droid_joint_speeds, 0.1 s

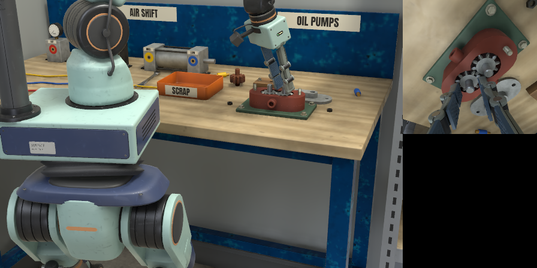R joints 54 22 8 122 -13 15 14, 372 -369 78, 24 -27 -93, 76 65 1, 31. Torso joints 357. Camera -1048 -367 487, 92 14 -36, 14 -99 -2

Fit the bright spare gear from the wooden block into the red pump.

[0.00, 0.02, 0.18, -0.38, -0.42, 0.57, -0.75, 0.76, 0.000]
